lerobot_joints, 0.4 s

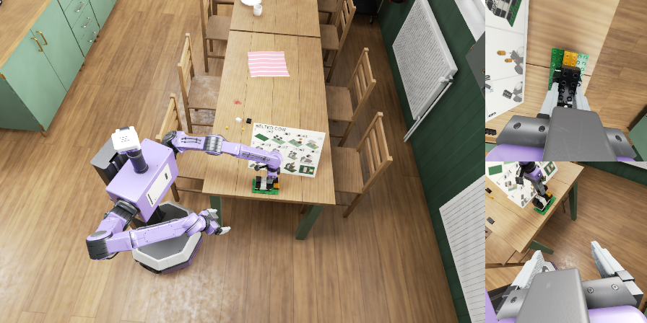R joints 158 37 42 106 -11 -53 -12, 505 -71 1091, 31 57 -76, 88 -48 0, 94. L joints 123 -5 -30 68 52 -75 13, 606 370 851, 0 0 -100, 34 -94 0, 30. Torso joints 634. Base. Camera 772 -557 2431, -19 51 -84, 91 40 4
{"right_j1.pos": 157.6, "right_j2.pos": 36.6, "right_j3.pos": 42.1, "right_j4.pos": 105.6, "right_j5.pos": -11.3, "right_j6.pos": -53.4, "right_j7.pos": -11.7, "right_grip.pos": 100, "left_j1.pos": 123.1, "left_j2.pos": -5.2, "left_j3.pos": -30.0, "left_j4.pos": 68.1, "left_j5.pos": 52.1, "left_j6.pos": -75.1, "left_j7.pos": 12.5, "left_grip.pos": 32, "t1.pos": 634.2, "forward.pos": 0.0, "left.pos": 0.0, "turn_left.pos": 0.0}

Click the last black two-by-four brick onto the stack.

{"right_j1.pos": 157.5, "right_j2.pos": 36.5, "right_j3.pos": 42.1, "right_j4.pos": 105.5, "right_j5.pos": -11.3, "right_j6.pos": -53.4, "right_j7.pos": -11.7, "right_grip.pos": 100, "left_j1.pos": 121.9, "left_j2.pos": -5.0, "left_j3.pos": -29.8, "left_j4.pos": 67.8, "left_j5.pos": 51.9, "left_j6.pos": -73.8, "left_j7.pos": 12.0, "left_grip.pos": 0, "t1.pos": 634.2, "forward.pos": 0.1, "left.pos": 0.0, "turn_left.pos": 0.0}
